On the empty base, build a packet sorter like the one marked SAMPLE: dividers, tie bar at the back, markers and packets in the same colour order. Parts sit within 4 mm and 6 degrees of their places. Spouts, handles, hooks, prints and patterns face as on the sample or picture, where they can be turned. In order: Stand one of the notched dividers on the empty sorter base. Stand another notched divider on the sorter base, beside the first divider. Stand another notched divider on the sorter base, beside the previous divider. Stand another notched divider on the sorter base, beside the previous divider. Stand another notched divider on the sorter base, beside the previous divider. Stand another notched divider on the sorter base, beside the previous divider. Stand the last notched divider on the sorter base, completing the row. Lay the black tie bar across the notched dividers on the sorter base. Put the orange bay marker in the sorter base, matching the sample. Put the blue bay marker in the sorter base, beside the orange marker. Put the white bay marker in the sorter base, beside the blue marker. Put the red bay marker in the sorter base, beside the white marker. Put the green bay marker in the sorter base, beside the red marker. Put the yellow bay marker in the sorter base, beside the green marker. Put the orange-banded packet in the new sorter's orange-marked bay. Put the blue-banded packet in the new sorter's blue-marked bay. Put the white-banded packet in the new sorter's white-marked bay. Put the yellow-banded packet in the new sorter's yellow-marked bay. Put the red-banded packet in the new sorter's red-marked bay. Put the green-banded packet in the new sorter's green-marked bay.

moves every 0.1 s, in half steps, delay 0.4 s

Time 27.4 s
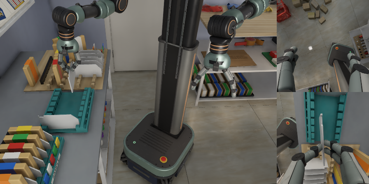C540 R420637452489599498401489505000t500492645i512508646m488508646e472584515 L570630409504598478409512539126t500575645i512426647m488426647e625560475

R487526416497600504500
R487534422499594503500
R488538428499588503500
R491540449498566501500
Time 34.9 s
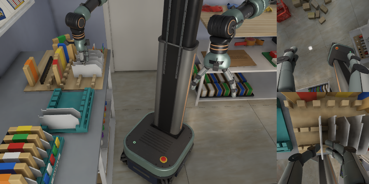C540 R426656503500599511495489599012t500485645i512514646m488514646e464570560 L570629409504598478409512539126t500575645i512426647m488426647e625560475

R503524501
R503528501500502500500
R502522499
R502514499
hold
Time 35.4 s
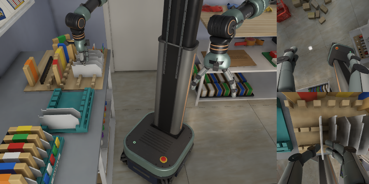C540 R426658502500599511495489599012t500485645i512514646m488514646e466571558 L570629409504598478409512539126t500575645i512426647m488426647e625560475

hold
Rt500504500i500497500m500496500
Rt500505500i500496500
Rt500505500i500496500m500496500
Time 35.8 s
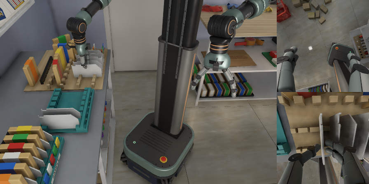C540 R426662502500599511496489599012t500485645i512514646m488514646e467572556 L570630409504598478409512539126t500575645i512426647m488426647e625560475

Rt500505500i500496500m500495500
Rt500505500i500496500
Rt500500499i500495500m500499500
Rt500504497i500497498m500497498
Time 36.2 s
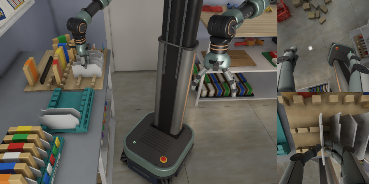C540 R426662503500599511496489599004t500490645i512511646m488511646e467572557 L570629409504598478409512539126t500575645i512426647m488426647e625560475

Rt500509495i500494497m500493497
Rt500514494i500492496m500491496
hold
hold
R500476500m500491496
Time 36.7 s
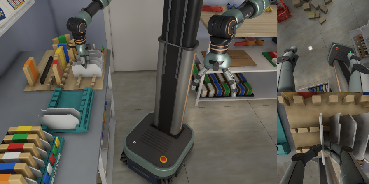C540 R426662503500599511496489599000t500491645i512508646m488508646e467572557 L570630409504598478409512539126t500575645i512426647m488426647e625560475

R500452496
R497436475
R492434451501500502500
R489440421
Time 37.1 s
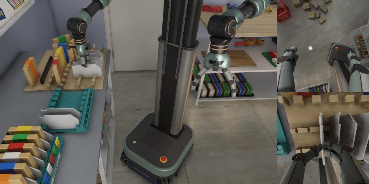C540 R426661503500599511496489599000t500492645i512508646m488508646e466572557 L570630409504598478409512539126t500575645i512426647m488426647e625560475

R486450400501500502500
R485466390
R483476384501500502500
R483486384
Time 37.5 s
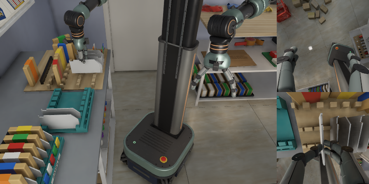C540 R425647493499599511496489599000t500492645i512508646m488508646e464573554 L570629409504597478409512539126t500575645i512426647m488426647e625560475

R484492386499500503500
R484498386499500503500
R485502383500500504500
R484508386
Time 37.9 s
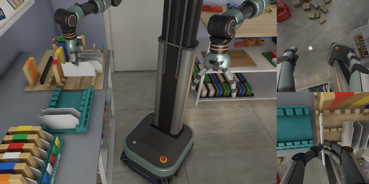C540 R422642473498599512497488599000t500492645i512508646m488508646e467582529 L570630409504598478409512539126t500575645i512426647m488426647e625560475

R485514388499500503500
R486522396499500503500
R488528404
R491534434499500503500
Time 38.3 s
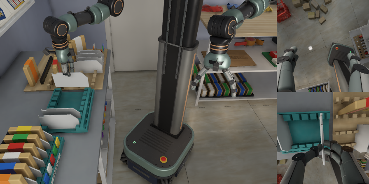C540 R418643449497599512497488599000t500492645i512508646m488508646e466582503 L570630409504598478409512539126t500575645i512426647m488426647e625560475

R495534467
R499522489
R500506500
hold
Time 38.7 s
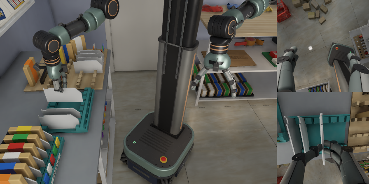C540 R415648427495599512497488599000t500492645i512508646m488508646e461576484 L570630409504598478409512539126t500575645i512426647m488426647e625560475

hold
hold
hold
R503506501
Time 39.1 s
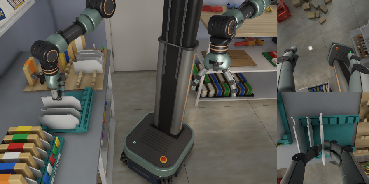C540 R414652425495599512497488599000t500492645i512508646m488508646e460575482 L570630409504598478409512539126t500575645i512426647m488426647e625560475

R504514500498498501500
R506520499t500511495i500491496
R505520502
R501522502499500498500
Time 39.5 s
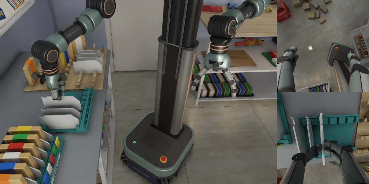C540 R414652425495599512497488599000t500492645i512508646m488508646e460575482 L570630409504598478409512539126t500575645i512426647m488426647e625560475

R496522502500500496500
R493522503501500493500
R493518503501500493500
R495512504
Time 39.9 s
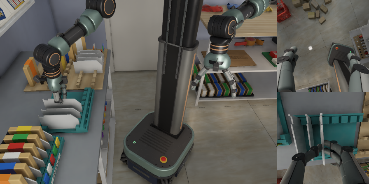C540 R415656424494599511496489599000t500492645i512508646m488508646e460574481 L570630409504598478409512539126t500575645i512426647m488426647e625560475

hold
hold
Rt500508496i500493497m500493497
Rt500503499i500498499m500498499
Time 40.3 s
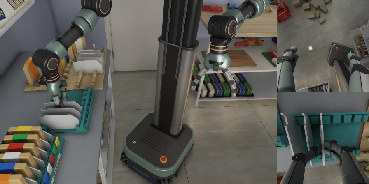C540 R414661425499599512496488599000t500492645i512508646m488508646e455571478 L570630409504598478409512539126t500575645i512426647m488426647e625560475

Rt500499500i500501500m500501500
Rt500498500i500502500m500502500
Rt500497500i500503500m500503500
Rt500496500i500504500m500504500
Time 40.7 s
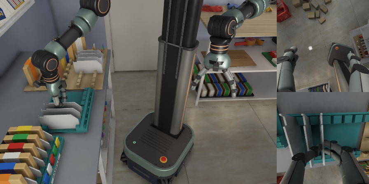C540 R414661425499599512496488599002t500491645i512510646m488510646e455571478 L570630409504598478409512539126t500575645i512426647m488426647e625560475

Rt500496500i500503500m500503500
hold
Rt500498500
hold
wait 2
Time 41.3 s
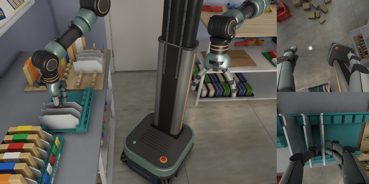C540 R414661425499599512496488599010t500487645i512513646m488513646e455571478 L570630409504598478409512539126t500575645i512426647m488426647e625560475

hold
hold
R502498504
hold
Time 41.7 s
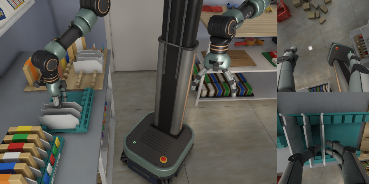C540 R414661425499599512496488599011t500485645i512514646m488513646e455571478 L570630409504598478409512539126t500575645i512426647m488426647e625560475

hold
hold
R499474503
R501452506
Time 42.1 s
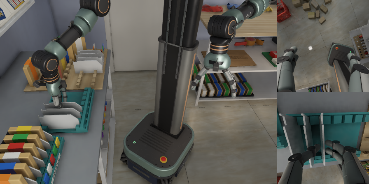C540 R414661425499599512496488599011t500485645i512514646m488513646e456572479 L570630409504598478409512539126t500575645i512426647m488426647e625560475

R503440521
R506444541
R509462571
R511486594
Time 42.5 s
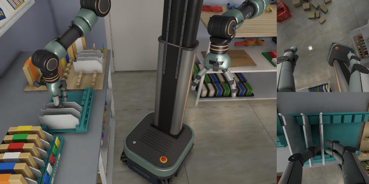C540 R414657425499599512496488599011t500485645i512514646m488513646e457573481 L570630409504598478409512539126t500575645i512426647m488426647e625560475

R513502611499502498500
R515506615
R514506613
R515506612
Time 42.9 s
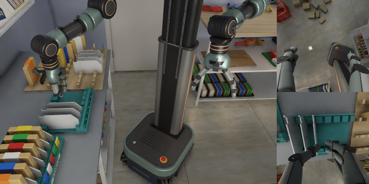C540 R416649435499599512496488599011t500485645i512514646m488513646e463580495 L570630409504598478409512539126t500575645i512426647m488426647e625560475

R515506612
R515506615
R515506615
R515506615
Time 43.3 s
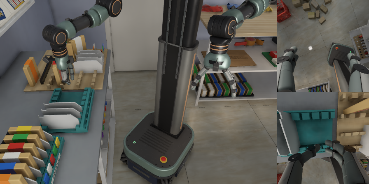C540 R418650458499599511496489599011t500485645i512514646m488513646e466583518 L570630409504598478409512539126t500575645i512426647m488426647e625560475

R514506613
R514506613
R515506610
R515508601
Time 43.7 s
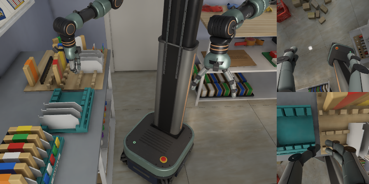C540 R422651481499599511496489599011t500485645i512514646m488513646e466579543 L570630409504598478409512539126t500575645i512426647m488426647e625560475

R511516574
R506520546
R502514519
hold
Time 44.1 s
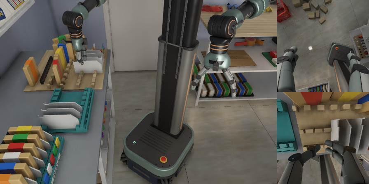C540 R425653504499599511496489599011t500485645i512514646m488514646e461565565 L570629409504598478409512539126t500575645i512426647m488426647e625560475

hold
R500500500
R500502500
R500512500
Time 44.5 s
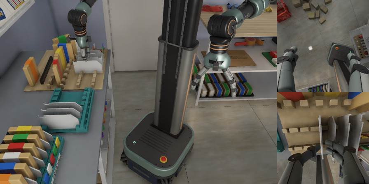C540 R426656513499599511496489599011t500485645i512514646m488514646e461562568 L570629409504598478409512539126t500575645i512426647m488426647e625560475

R502520499
R501524497
R501524497
R499516498499498498500
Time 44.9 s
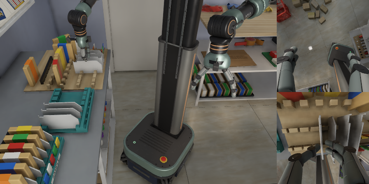C540 R426657513500599511496489599011t500485645i512514646m488514646e461563567 L570629409504598478409512539126t500575645i512426647m488426647e625560475

R500504500
R500498500500500500500
Rt500504500i500496500m500496500
Rt500505500i500495500
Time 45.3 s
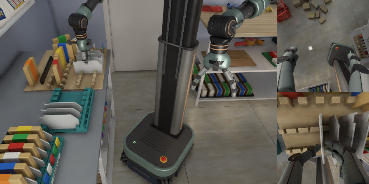C540 R426662513500599511496489599011t500485645i512514646m488514646e464566565 L570630409504598478409512539126t500575645i512426647m488426647e625560475

Rm500496500
Rt500505500i500495500m500495500
Rt500505500i500495500
Rt500499500i500499500m500498500
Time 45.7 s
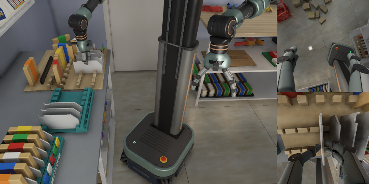C540 R426662513500599511496489599008t500487645i512512647m488512646e463566565 L570629409504598478409512539126t500575645i512426647m488426647e625560475

Rt500505497i500496498m500497498
Rt500510495i500493496m500493497
Rt500514493i500491495m500491495
Ri500491496m500491496
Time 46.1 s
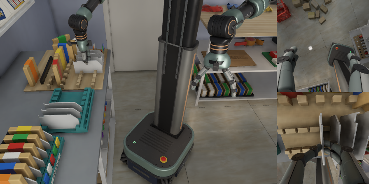C540 R426662513500599511496489599002t500490646i512508647m488508647e463566565 L570630409504598478409512539126t500575645i512426647m488426647e625560475

Rt500512494
hold
hold
hold
hold
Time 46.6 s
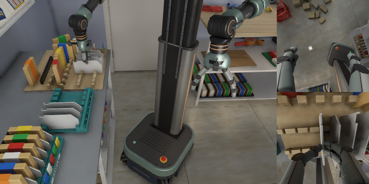C540 R426662513500599511496489599000t500492645i512508646m488508646e463566565 L570629409504598478409512539126t500575645i512426647m488426647e625560475

R501498497
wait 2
R500500500
hold
R500496500
R500474500
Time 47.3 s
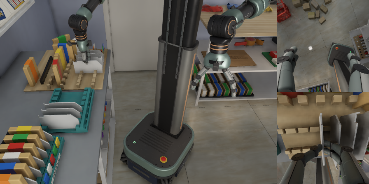C540 R426662512500599511496489599000t500492645i512508646m488508646e464566565 L570629409504598478409512539126t500575645i512426647m488426647e625560475

R500452496
R497438475
R494434450
R488438419501500502500
R485450399
R484464386501500502500
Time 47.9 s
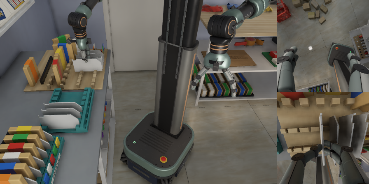C540 R426656512500599511496489599000t500492645i512508646m488508646e460563567 L570629409504598478409512539126t500575645i512426647m488426647e625560475

R485476385501500502500
R485486385
R485494383499500503500
R483500384500500504500
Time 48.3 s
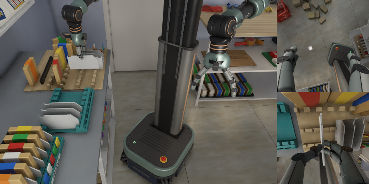C540 R423644495499599511496489599000t500492645i512508646m488508646e461573553 L570629409504597478409512539126t500575645i512426647m488426647e625560475

R484502386
R485508383
R484514386499500503500
R485522390
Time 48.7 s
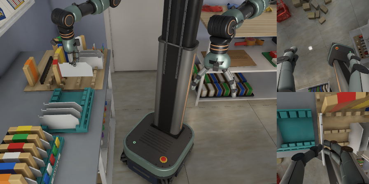C540 R420642471498599511496489599000t500492645i512508646m488508646e466583526 L570630409504598478409512539126t500575645i512426647m488426647e625560475

R486528405500500504500
R491534434
R496534464
R499522489
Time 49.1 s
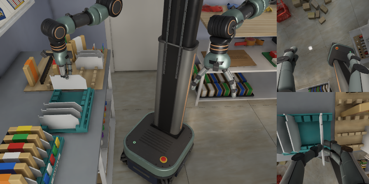C540 R416645447496599512496488599000t500492645i512508646m488508646e464582501 L570630409504598478409512539126t500575645i512426647m488426647e625560475

hold
hold
R502498504498500501500
R501498502
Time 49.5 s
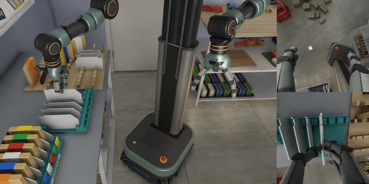C540 R414652434495599512497488599000t500492645i512508646m488508646e462579491 L570630409504598478409512539126t500575645i512426647m488426647e625560475

hold
hold
R501506502
R502516504
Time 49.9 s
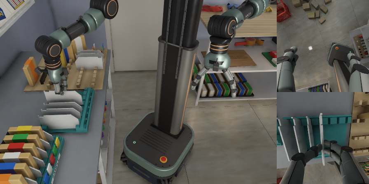C540 R414652434495599511497488599000t500492645i512508646m488508646e462579491 L570630409504598478409512539126t500575645i512426647m488426647e625560475

R504520505
R504520503
R503522501501500497500
R498522501500500496500
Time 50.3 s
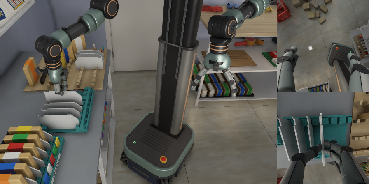C540 R414653434495599511497489599000t500492645i512508646m488508646e462579491 L570630409504598478409512539126t500575645i512426647m488426647e625560475

R495520503499500494500
R493518503499500494500
R496512502499500494500
hold
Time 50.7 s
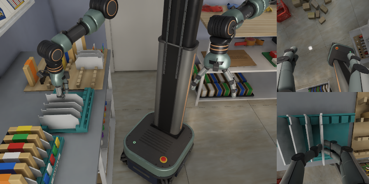C540 R415658434496599512496488599000t500492645i512508646m488508646e461578490 L570630409504598478409512539126t500575645i512426647m488426647e625560475

hold
hold
hold
hold
